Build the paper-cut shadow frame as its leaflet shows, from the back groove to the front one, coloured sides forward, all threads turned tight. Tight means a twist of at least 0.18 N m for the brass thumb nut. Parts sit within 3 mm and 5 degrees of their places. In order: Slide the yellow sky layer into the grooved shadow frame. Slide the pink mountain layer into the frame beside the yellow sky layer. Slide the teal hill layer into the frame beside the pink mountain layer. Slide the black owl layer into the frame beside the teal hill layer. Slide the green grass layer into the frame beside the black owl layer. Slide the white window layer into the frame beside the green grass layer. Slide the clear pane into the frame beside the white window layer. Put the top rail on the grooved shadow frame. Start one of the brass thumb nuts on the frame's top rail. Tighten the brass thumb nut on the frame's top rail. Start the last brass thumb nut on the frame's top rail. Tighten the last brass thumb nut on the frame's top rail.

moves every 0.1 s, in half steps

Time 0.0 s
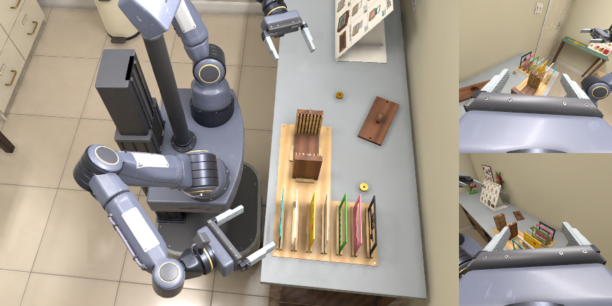C561 R502748341581521555558484420110e409732371 L532756473534527410409484461110e438717524

hold
R500496500 L500496500
R500486500e500486500 L500486500e500486500
R501472503e500470500 L502472501e500470500
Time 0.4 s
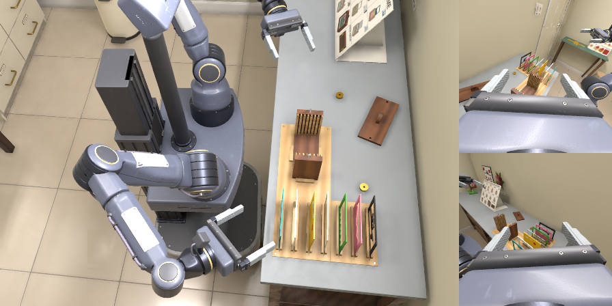C561 R502746340581521555558484420110e409731371 L532753473534527410409484461110e438716524

R501458503e500458500 L501458503e500458500
R501450503e502456501 L501450503e497458501
R500444500e502454501 L500446500e496458499
R500452500e500458500 L500452500e498458499
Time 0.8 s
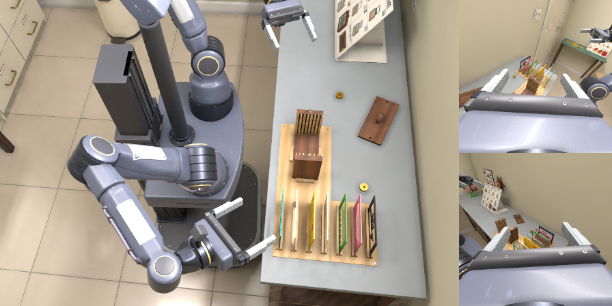C561 R502737341581521555558484420110e409722372 L532744473534527410409484461110e437708524

R500458500e500458500 L500458500e500458500
R502458501e500458500 L501458503e500456500
R502458501e500458500 L501460503e500458500
R501458503e500458500 L502460501e500458500
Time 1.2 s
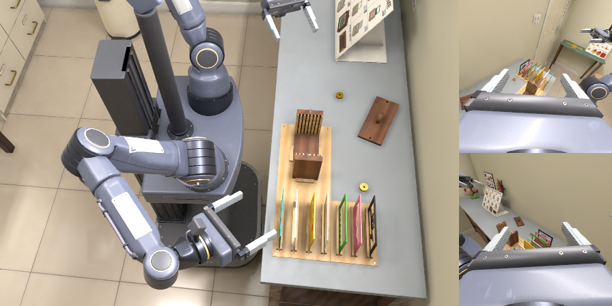C561 R502727340581521555558484420110e409713372 L532734473534527410409484461110e437699524

R499458502e500460500 L500458500e500458500
R500456500e500458500 L500456500e500458500
R500460500e500460500 L499460502e500458500
R502458501e500458500 L500460500e500458500
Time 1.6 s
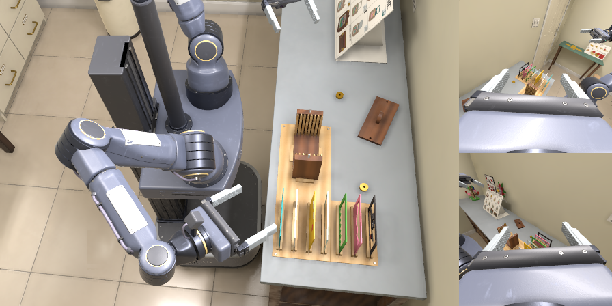C561 R502718340581521555558484420110e409704372 L532725473534527410409484461110e437690524

R501462503e498460499 L502464501e502458501
R499472502e497462498 L502472501e504458501
R500488500 Le504474501
hold
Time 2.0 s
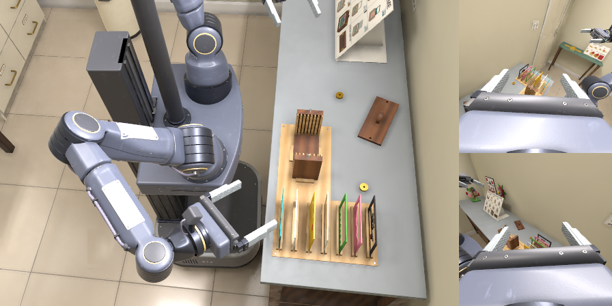C561 R502714340581521555558484420110e409697371 L532721473534527410409484461110e438682524

hold
hold
hold
L499498502
B498500494
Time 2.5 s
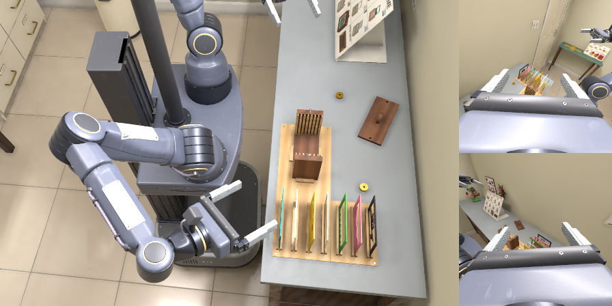C561 R502714340581521555558484420110e409697371 L532721473534527410409484461110e438682524

B495499482
B491499468
B487499455
B484499444
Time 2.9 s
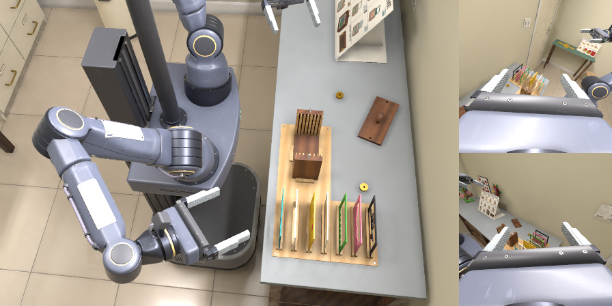C561 R490714336585521548551485416110e399697375 L531721466526527407406484469110e441682525

B481499434
B480499429
B479498425
R501498503 B479498424
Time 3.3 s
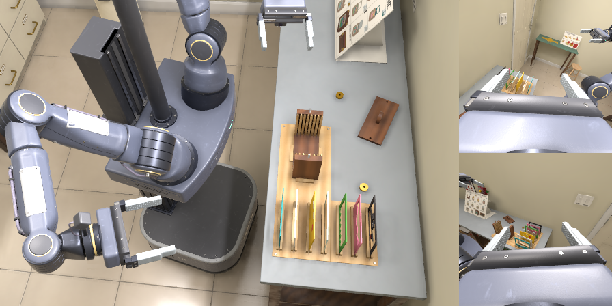C561 R453714330594521527531484406110e377697386 L523721446504527404402484491110e448682525

B478499425
B479499428
B482499438
B485499446
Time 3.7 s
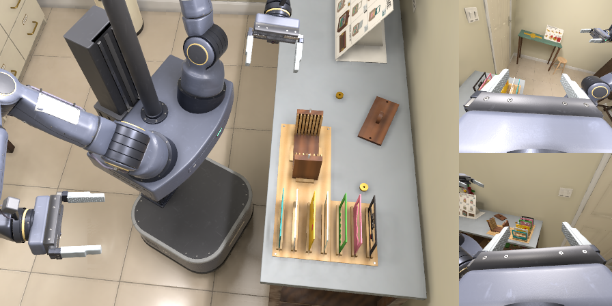C561 R420714331597521508511484402110e357697402 L512721432485527405402484511110e455682523

B488499457
B492499471
B496499485
hold
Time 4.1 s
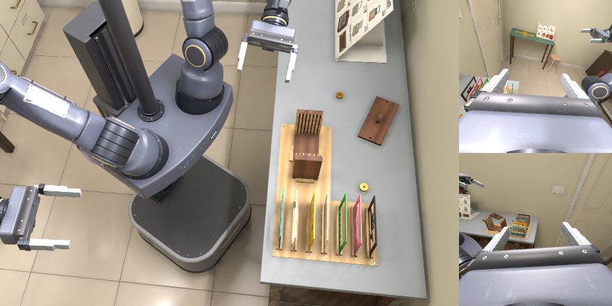C561 R409714334598521501504484401110e349697411 L508721427478527406403484518110e458682522

hold
hold
hold
hold
L502500501
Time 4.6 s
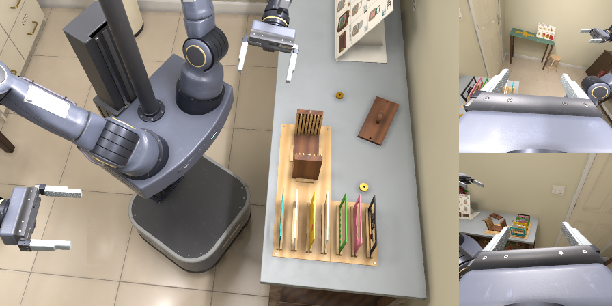C561 R409714333598521501504484401110e349697411 L508721427478527406403484518110e458682522

L511506502501498498500
L530522506502498497500
L555542511504496493500
L579564519508492491500
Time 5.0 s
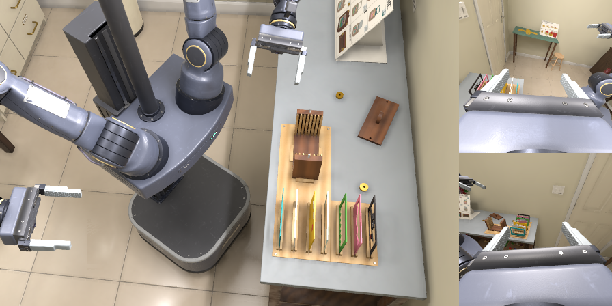C561 R409714333598521501504484401110e349697411 L514725428480529406402486516110e462681520

L593584531512490489500
L599606543516492487500
L596620555519494486500
L587634568522496488500
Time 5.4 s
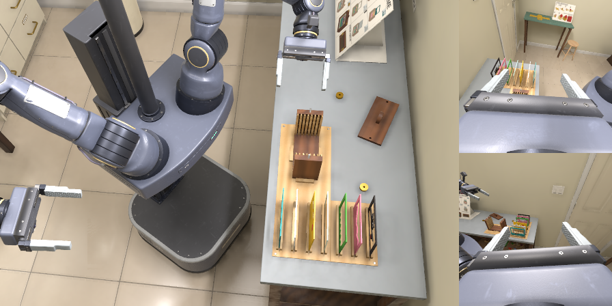C561 R409714333598521501504484401110e349697411 L536750438489542410401494509110e479679511

L571634574522498488500
L552626576521500490500
L535610574520502492500
L521590562518502495500
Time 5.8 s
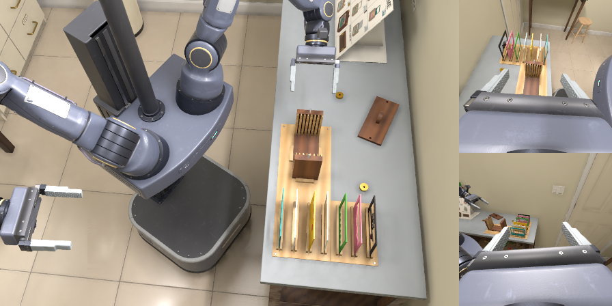C561 R409714333598521501504484401110e349697411 L546775453492555417400499510110e498683505

L510564546512502496500
L503534524508502498500
L501512510
hold
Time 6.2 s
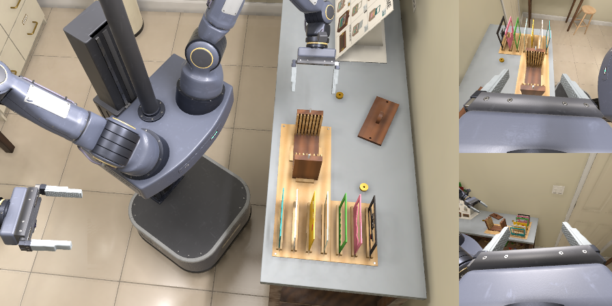C561 R409714333598521501504484401110e349697411 L547781458491559420401500511110e504685504

hold
hold
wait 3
L498504474498500499460
L497510447498500499460
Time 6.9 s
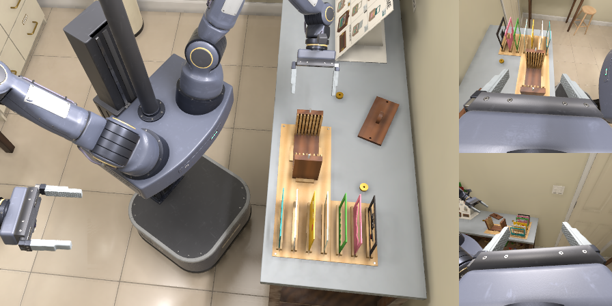C561 R409714334598521501504484401110e349697411 L546782455491558419401500511110e504685504

L499516420500500500460
L499518405
L497518397500500500460
L497518397501500498460
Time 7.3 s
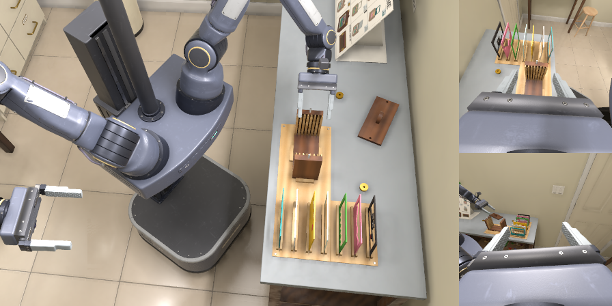C561 R409714333598521501504484401110e349697411 L546786435491559420401500511067e509687499

L498518400501500498460
L498518400500498500468
L497520397e532518445
L497518397
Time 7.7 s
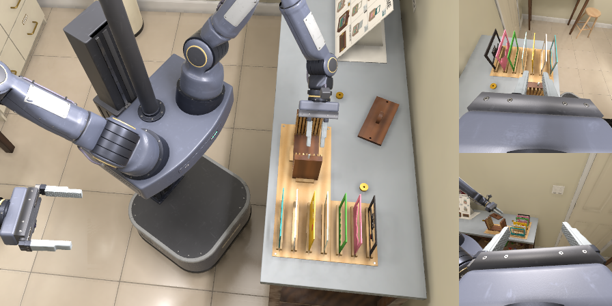C561 R409714333598521501504484401110e349697411 L545790413491559420401500511028e516690489

L498518400
L498520400
L497524408
L496526420
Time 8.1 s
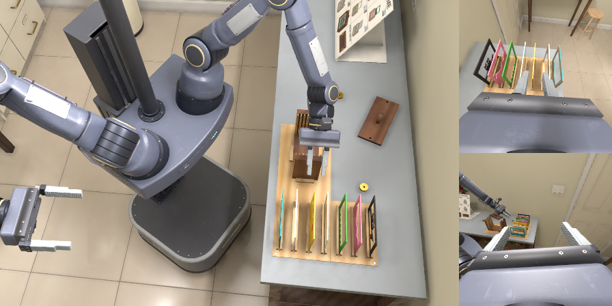C561 R409714333598521501504485401110e349697411 L545795393491559420401500511028e522695477

L497524443
L497518464
L499510487
hold
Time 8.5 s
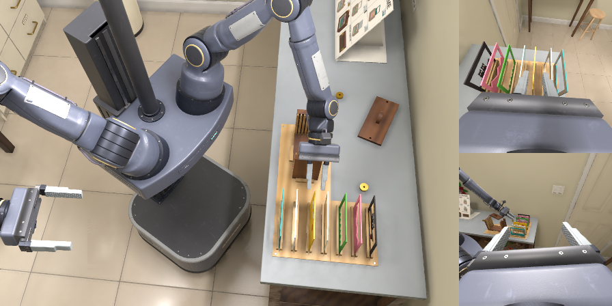C561 R409714333598521501504485401110e349697411 L544799386492559420401500510028e525700471

hold
hold
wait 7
L497512483
L494528462
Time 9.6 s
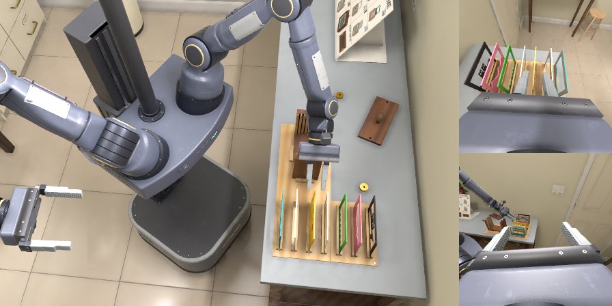C561 R409714333598521501504484401110e349697411 L544799385492559420401500510028e526701470

L492540447
L494540445
L494534455
L495524468
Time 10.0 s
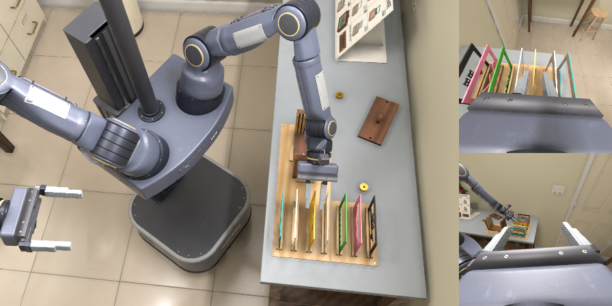C561 R410714333598521501504485401110e349697411 L543808373491559420401500511028e530709462

L497512483
L499502494
hold
L499498504500500500472
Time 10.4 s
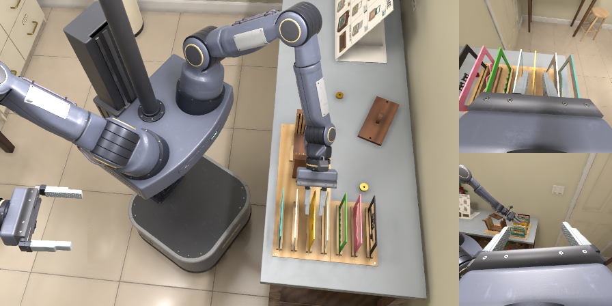C561 R409714333598521501504485401110e349697411 L543809371492559420401500510028e531711460

hold
hold
hold
hold
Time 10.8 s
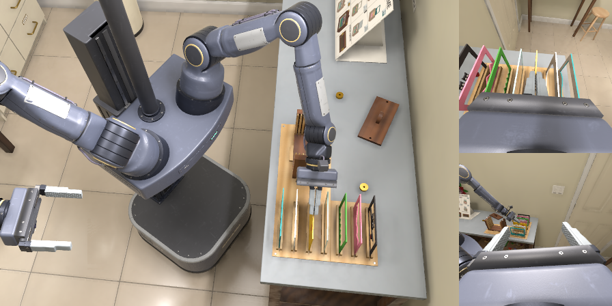C561 R409714333598521501504485401110e349697411 L543809371492559420401500510002e531711460

hold
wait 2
L499476502
L499448502
L499420502
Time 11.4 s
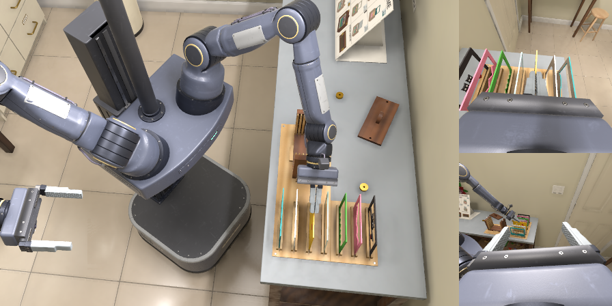C561 R410714333598521501504485401110e349697411 L543805371492559420401500510002e528707461

L497402501
L499392502
L499390504
L503392514
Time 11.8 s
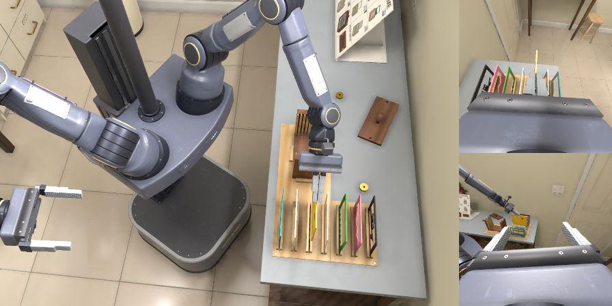C561 R409714333598521501504485401110e349697411 L543784371492559420401500510002e517694465

L504398529
L509424559
L512448585
L516476602
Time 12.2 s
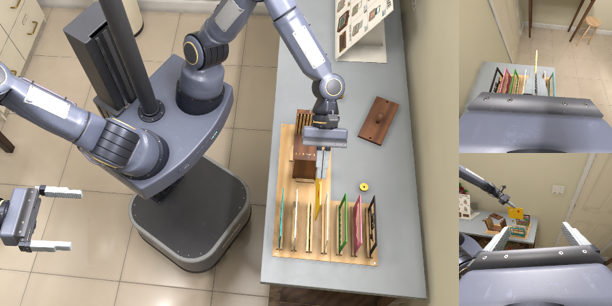C561 R409714333598521501504485401110e349697411 L544767382492559420401500510002e508685477

L518492606
L517498608
L517500608
L516500609
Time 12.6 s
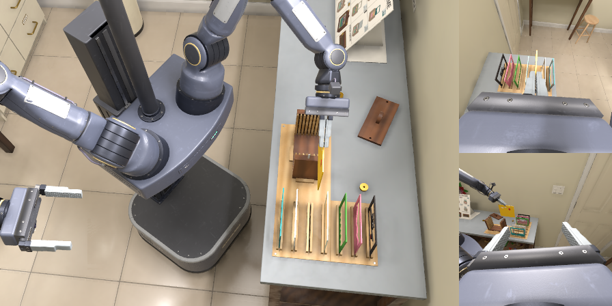C561 R409714333598521501504485401110e349697411 L548766404492559420401500510002e504683489

L516500609
L517500608
L517504600
L513514581
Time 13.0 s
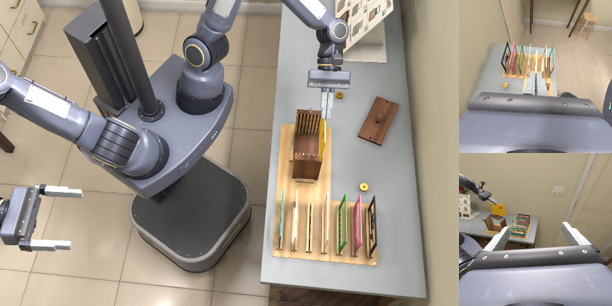C561 R409714333598521501504484401110e349697411 L551766427492559420401500510002e501682497

L509524562
L505532535
L503532514
L501520503
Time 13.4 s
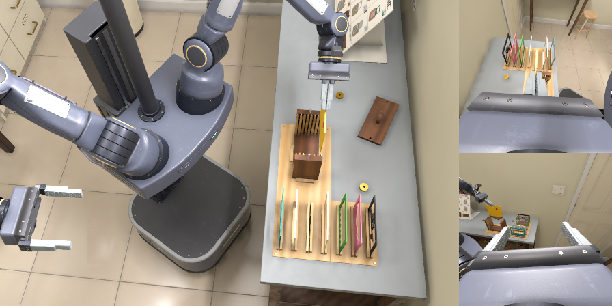C561 R409714333598521501504484401110e349697411 L553772435491559420401500510002e503683498

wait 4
L500500500
hold
hold
hold
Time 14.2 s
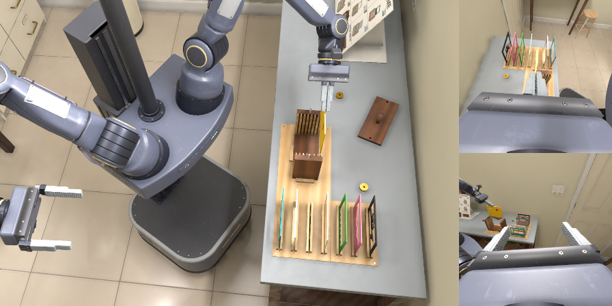C561 R409714333598521501504484401110e349697411 L553773435492559420401500510002e504684497

L499508502
L499516502
L499520502e513506487
L500522500
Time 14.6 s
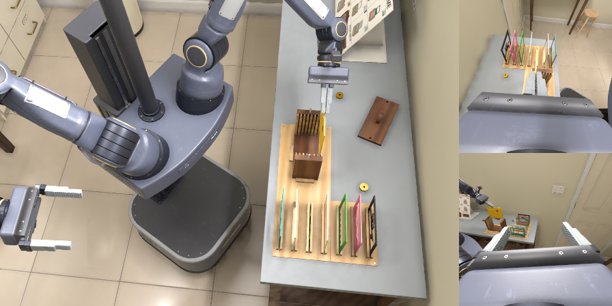C561 R409714333598521501504484401110e349697411 L553776435492559420401500510002e506684496

L500532500
L499544502
L499562502
L499578502
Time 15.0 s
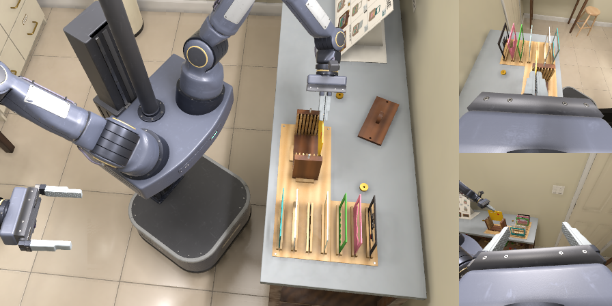C561 R409714333598521501504484401110e349697411 L553785435491559420401500510002e512688493

L502584501
L501578503
L499562502
L499540502
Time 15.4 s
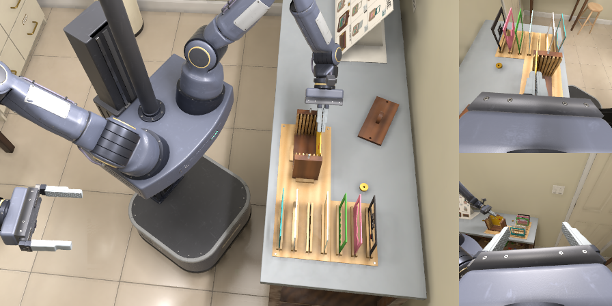C561 R410714333598521501504484401110e349697411 L553802435491559420401500510002e524697490

L499526502
L499516502501500498526
L500508500
hold
